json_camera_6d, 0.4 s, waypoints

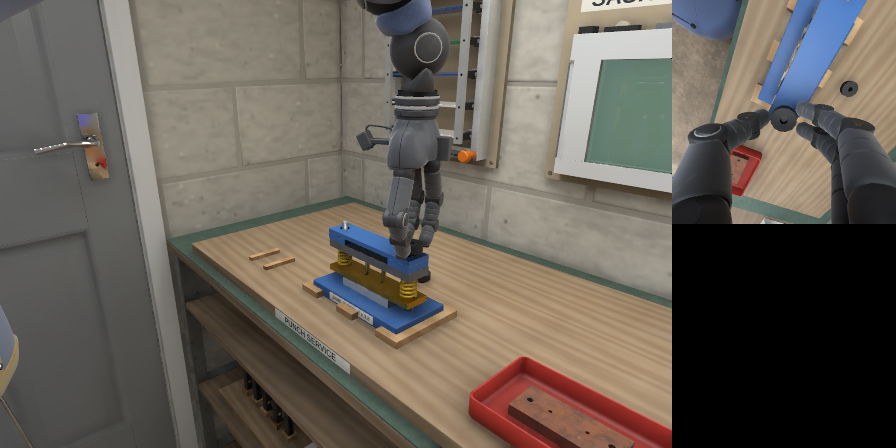R 111 21 667, 1 94 34, 49 -30 82, 34, tips 0 -30 177, 15 25 178, -15 28 178. Camera 1170, -2 -94 -34
{"arm": {"position": [0.111, 0.021, 0.667], "rotation": [-0.872, -0.158, 0.464, 0.490, -0.296, 0.820], "gripper": 0.034, "thumb": [0.000, -0.030, 0.177], "index": [0.015, 0.025, 0.178], "middle": [-0.015, 0.028, 0.178]}}

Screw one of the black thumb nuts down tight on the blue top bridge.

{"arm": {"position": [0.112, 0.020, 0.667], "rotation": [-0.960, 0.100, -0.263, -0.281, -0.313, 0.907], "gripper": 0.038, "thumb": [0.000, -0.030, 0.177], "index": [0.015, 0.030, 0.178], "middle": [-0.015, 0.030, 0.178]}}
